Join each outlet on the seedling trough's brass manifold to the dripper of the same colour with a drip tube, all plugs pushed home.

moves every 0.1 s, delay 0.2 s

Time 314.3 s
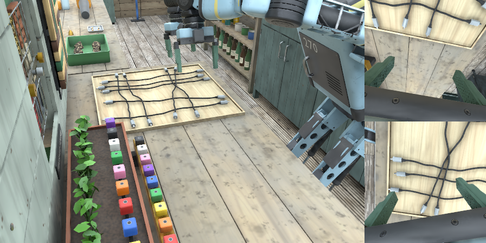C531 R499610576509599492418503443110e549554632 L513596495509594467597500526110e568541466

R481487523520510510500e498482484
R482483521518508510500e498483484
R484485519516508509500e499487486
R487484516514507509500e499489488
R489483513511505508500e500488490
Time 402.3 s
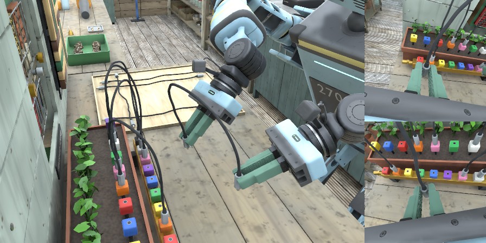C531 R502597394441569459444500583013e536540491 L523588354412544483481500598013e641575333

R482509497497501505500 L452503491500500501500e461500513
R481509497496501505500 L448502490e460499516
R481509497496500505500 L449502491499500501500e460500519
R482510496496500505500 L451503492499500501500e460500522
R482511496497500505500 L454505492e462501524
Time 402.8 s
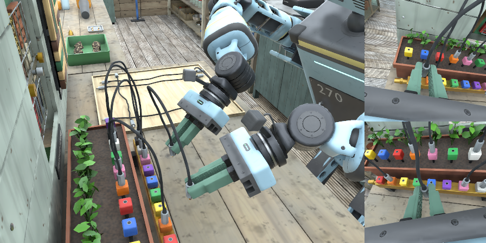C531 R493601393435562456445500583013e534545490 L498590350411543483482500598013e621575341

R483513494498500504500 L461508492500500501500e467503523
R485515494 L469512494e473505521
R489513494499500501500 L480511496
R492510495 L489510498
R496505497 L495505499
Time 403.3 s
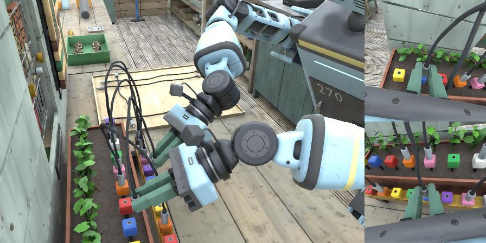C531 R485609390431557454445500583013e533552487 L479595346411543484482500598013e605577352

hold
hold
hold
hold
R499502500 L499504499500501501500
R499505499500501500500 L498508500499501501500
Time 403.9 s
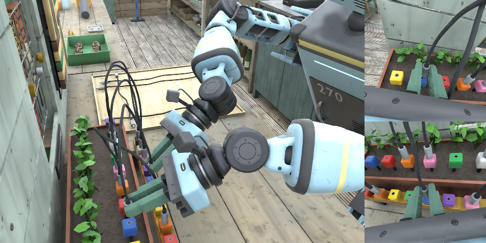C531 R484610389431556454445500583013e533553486 L478596346411543483482500598013e603578354

R499508499 L498510500
R499509499 L498509500
R499509499501500499500 L499508500501500499500
R500511500 L499511500501500498500
R499517500502500498500 L499519500500500497500
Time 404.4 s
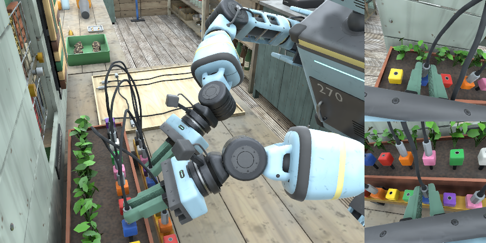C531 R483613388431557455445500584013e533556484 L477600346410542484482500598013e603580354

R499522500503500496500 L499526500500500495500
R499528500503500495500 L499534500502500493500
R499532499504500494500 L498540499502500492500
R499531499 L498537500
L498538499
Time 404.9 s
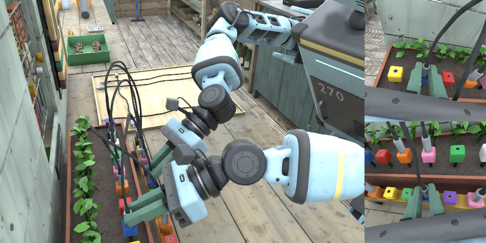C531 R483614388431557455446500584013e532558483 L477602346410541484483500598013e602582355

hold
hold
R499517500503499496500e501499498 L499521500501500494500
R500504500501499499511 L499506500501500497511
R500502500501500499500 L500503500500500498500
R499501500 L499498500500500499500
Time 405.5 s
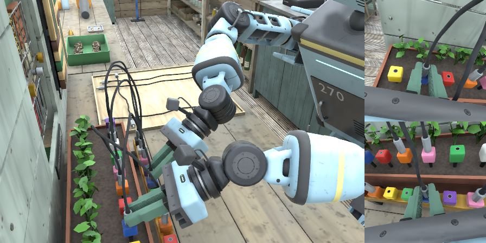C531 R483615388431556455445500584013e533557484 L477602346410541484482500598013e602582355

hold
R502498501 L502498501
R505496503500500500500 L506498501
R509492507 L513495502e512494489
R515487511 L523490504
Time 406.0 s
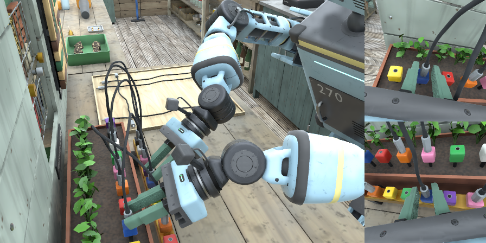C531 R483614389431557455445500584024e533555485 L477602346411542484482500598024e604581353

R520484512 L530487506
R520487512 L537488507
R517491511 L541491508
R514494511 L545496509e538498479
R512496511502498501506e495498512 L546498513502500498506e536496482
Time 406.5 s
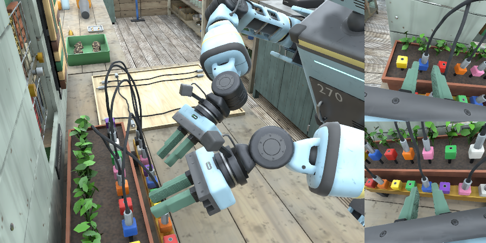C531 R492608394431556455445500584024e533548490 L490596349411542484482501598024e615579344

R508497515507495503500e494499515 L544502521505500492500e527493488
R504499520512491505500e493498518 L539507531508499485500e513489494
R500499524517487508500e494495522 L534512542511498479500e498484503
R497501528522484510500e493496525 L531515549514497474500
R496501530524482511500e493497527 L531517553514497470500
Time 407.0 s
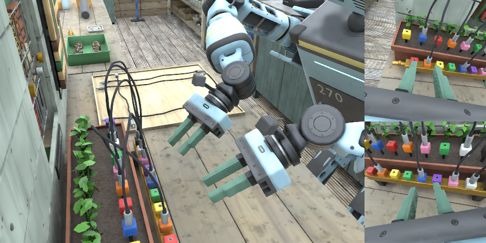C531 R497605403432558455438486577030e530545500 L516597360418556487481495598030e630574337

R496500529522482510500e492501528 L530515552514497471500
R497501523518485508500e494501523 L525512543511497476500
R498502516513489505500e496501517 L518508531508497482500
R500501508507494503500e498501509 L510504516504499490500
hold
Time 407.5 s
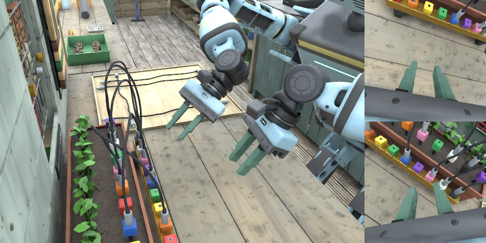C531 R496605417434563458425450543030e527544513 L531604386453588500470484594030e618568343

R500500499501500500500
hold
R500500500
hold
hold
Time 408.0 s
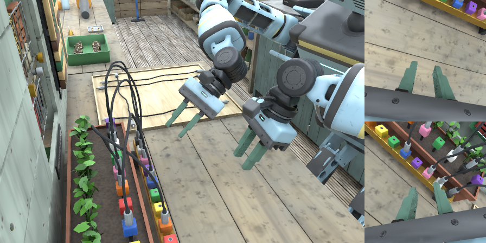C531 R496606419435563459424447538030e526545513 L532605388458591502469484594030e618568344

L500501501
L499501501
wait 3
B500499500
B499495499
B498490499
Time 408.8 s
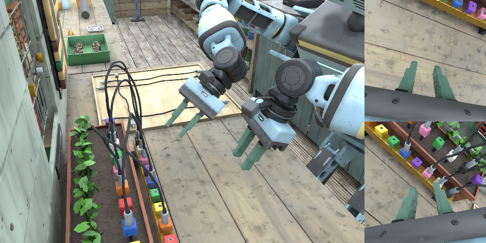C531 R496606419435563459424447538030e526544513 L532605388458591502469484594030e617568344

B497485498
B496481498
B495476497
B494472497
L500500501 B493469496
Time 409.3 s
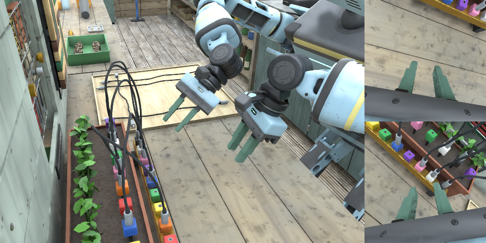C531 R493606428434563459425447539030e524544523 L529605398458591502469484594030e614568353

B493467496
B493465496
B492464496
B492464496
B492464496
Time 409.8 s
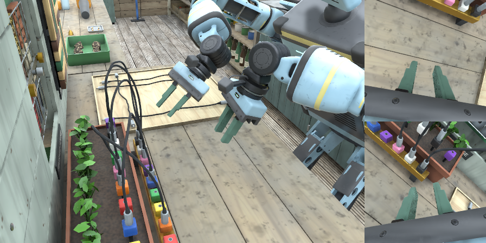C531 R487606449434563460425447540030e520545543 L523605418458591503471484594030e607568371

B493465496
B493466496
B493469496
B494472496
B495475497
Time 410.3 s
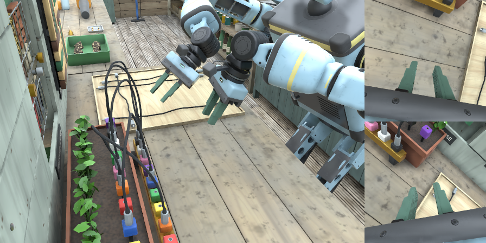C531 R482606468433563461426447541030e516545560 L517605436458591503472484595030e601568387

B496479498
B497484498
B498489499
B498494499
hold
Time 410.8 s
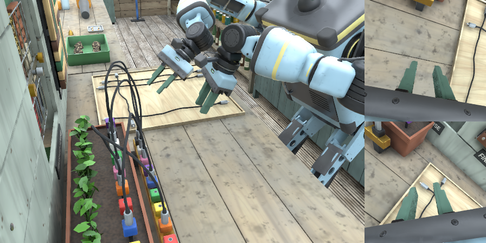C531 R478606481433563462426447542030e514545574 L513605449458591503473484595030e597568400

B500496499
B499491499
B498486499
B498481498
B498477497
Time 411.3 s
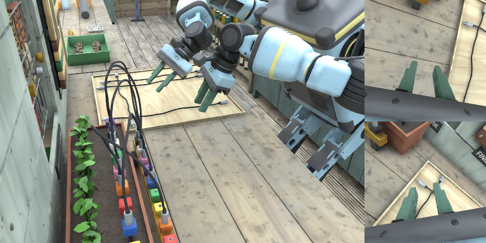C531 R477606485433563462426447542030e512545579 L512605453458591504473484595030e595568405

B497474497
B496471496
B496468496
B496465496
B496464496
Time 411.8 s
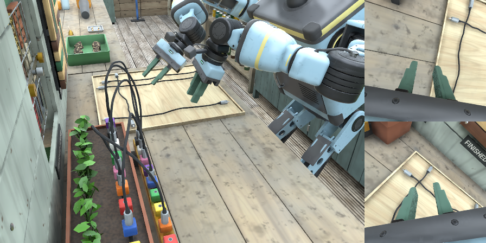C531 R472606500432563463427447543030e509545591 L507605467458591504474484595030e590568416

B496463495
B496463495
B495464495
B495465496
B496466496
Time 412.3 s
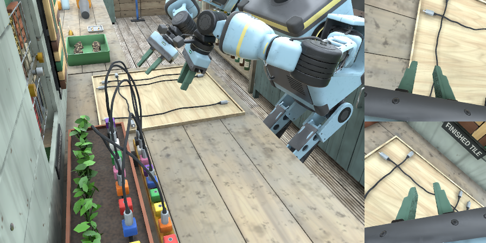C531 R465606522432563464428447544030e504545612 L499605489458591505476484596030e581568435

B497469496
B497471496
B497475497
B497479498
B498483498
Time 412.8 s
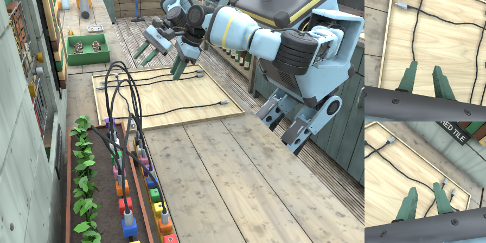C531 R459606542431563465428447545030e499545634 L493605509458591506478484596030e573568456

B499488498
B499493499
hold
hold
hold
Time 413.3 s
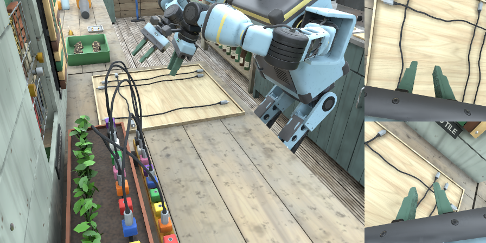C531 R457606549431563465428447545030e498545640 L491605515459591506478484596030e571568462

hold
hold
hold
hold
R495501500506495502500 L503501508501499497500
R490503500514489504500e497507501 L507503517502499493500
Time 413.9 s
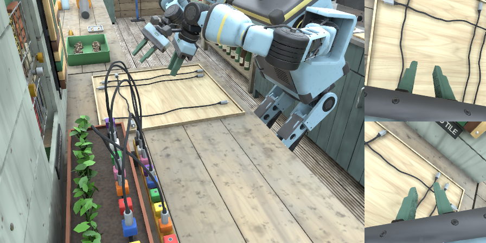C531 R458606548431563465429447545030e498545640 L491605514458591506478484596030e571568462

R484504500521482505500 L511505527503498489500
R479506500526476506500 L514506534504497486500
R478504500528473507500 L516506537504497485500
R478505500528472507500 L517506537504497485500
R478505500528472507500 L516506537504497485500
